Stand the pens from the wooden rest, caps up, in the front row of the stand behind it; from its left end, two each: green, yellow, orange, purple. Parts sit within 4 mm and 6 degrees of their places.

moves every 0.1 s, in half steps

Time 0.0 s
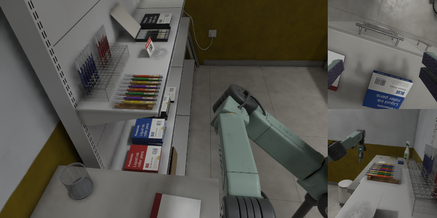C542 R523654284500600500516500401120e541614370

hold
B500499500
B499495500
B497490500
B495486500
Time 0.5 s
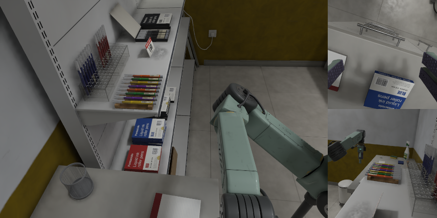C542 R523654286500600500516500401120e541614372

B494481500
B493477500
B492473500
B491470500
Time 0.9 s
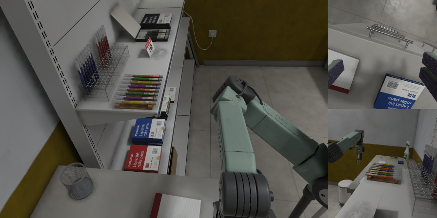C542 R524654296500600500516500401120e542614382

B490466500
B489463500
B489462500
B488461500
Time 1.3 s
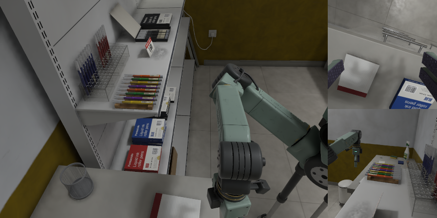C542 R526654312500600500516500401120e544614398

B487458500
B487457500
B487456500
B488457500
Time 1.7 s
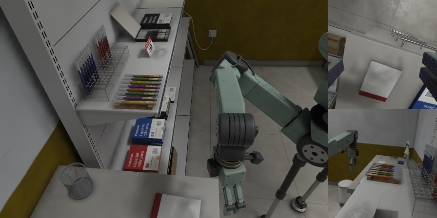C542 R529654332500600500516500401120e547614418

B488459500
B488461500
B488462500
B489463500
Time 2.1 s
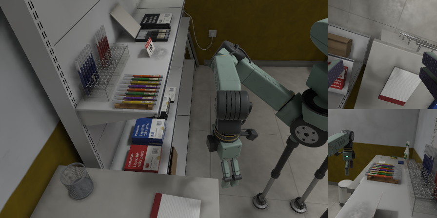C542 R531654348500600500516500401120e549614436

B490467500
B491470501
B492473501
B494478500
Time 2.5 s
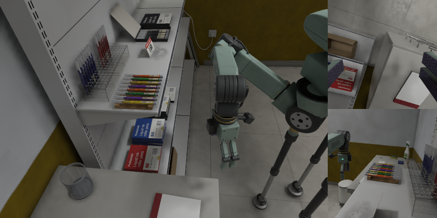C542 R533654364500600500517500401120e551614450

B495482499
B496486500
B497491500
B498496500
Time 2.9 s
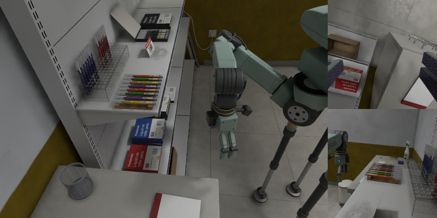C542 R534654371500600500516500401120e552614457

hold
hold
hold
R497498503500502503500
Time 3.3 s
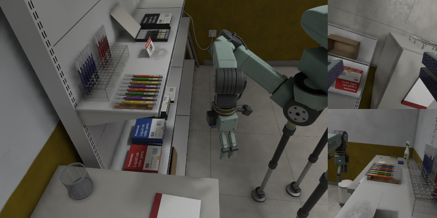C542 R534654371500600500516500401120e552614457

R481486518497512518500
R464470535493524536500
R449452542487542544500
R442442539480556542500
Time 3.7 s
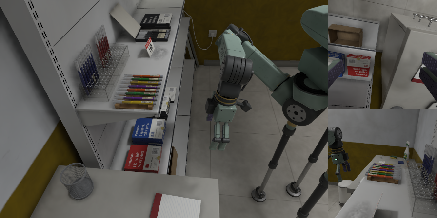C542 R527648377477597497498496400120e561611464

R441438535473566537500e541498531
R444438530469568528500e520510522
R446440528462570520500
R450442527459568516500
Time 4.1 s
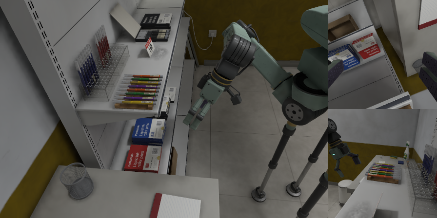C542 R514635384454589493453469418120e568610470

R450442527456568512500e517500512
R453446528455566508500e495516507
R455450526454564507500e497514505
R456450528450564505500
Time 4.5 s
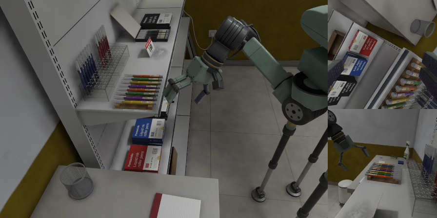C542 R504622390444582490425444466120e570612472

R458452531450564502500
R457456532449562500500
R457460532448562499500
R458460534446562497500
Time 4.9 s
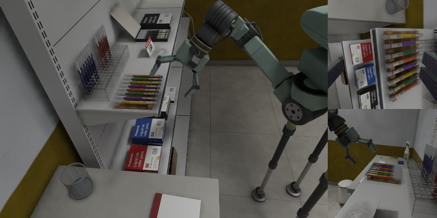C542 R494612397438577487423443529120e572610472

R459462536446558497500
R461466537445558496500e488514502
R460468540442560493500e477524500
R460472540444558491500e483516498
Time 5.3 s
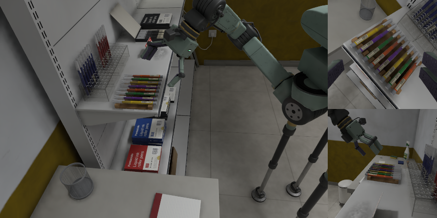C542 R485604406435574483446471579120e570612472

R462474539445558493500e494506499
R462474541444558491500
R464478542444556488500
R467484539447552489500
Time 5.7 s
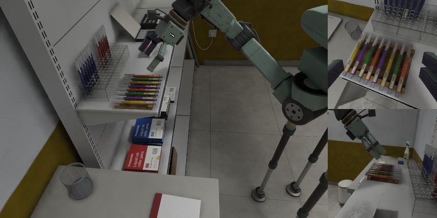C542 R478599414434572481480507598120e569613472

R469486535454546491500
R474490529464536493500
R487496516479522496500
R497500505
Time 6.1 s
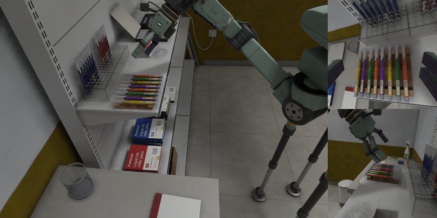C542 R472597421432571479513539591120e569613472

hold
hold
R501504502498496494460
R502510506494492487460
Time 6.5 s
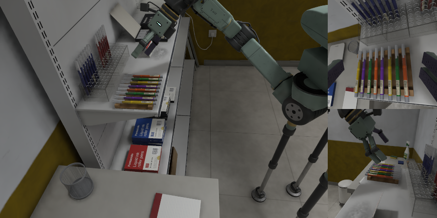C542 R472597421434572478513539591119e569613472

R503516510492490481460
R504522515491488476460
R502526519489486473460
R501530520489484473460
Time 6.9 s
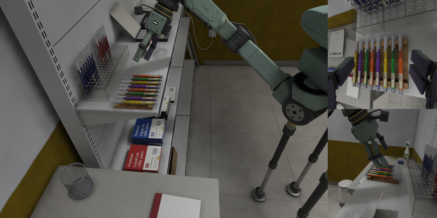C542 R473602424449580467512544589088e564615469

R499530521490486472460
R499530524490486472460
R496528521489486473460
R495526519489486473460
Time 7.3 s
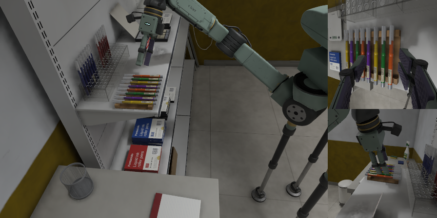C542 R472608429471585456511549586051e558616464

R494522515491486473466
R493518511492488478500
R494516505495492484500e476480460
R495514504497494490500e491478473
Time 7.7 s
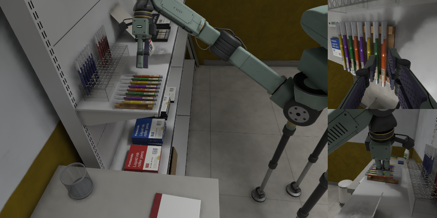C542 R471613431490585448512553584017e550613454

R498508501e497486490
R499506498500500497500
hold
hold
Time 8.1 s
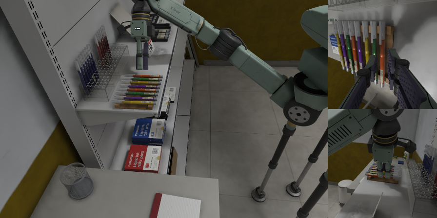C542 R470614431493585447512553584017e550611453

hold
R499512493
R499524486
R497526484
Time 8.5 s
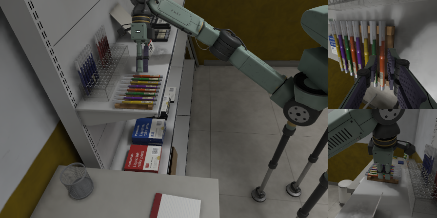C542 R470617430493585448512553584017e550613455

R498520488
R501512492
R500504497498500501490
hold
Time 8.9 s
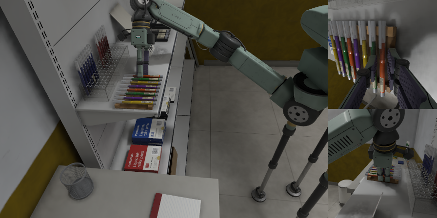C542 R470619428492585447512553584017e551616458

R500500500500500500500
hold
hold
hold
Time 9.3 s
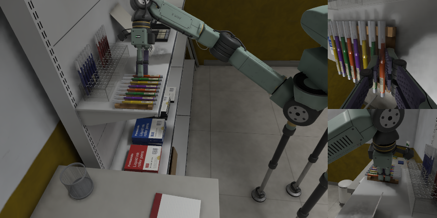C542 R470619428492585448512553584011e551616458

hold
R499496498
R496488498501500502500
R489476496502500512500
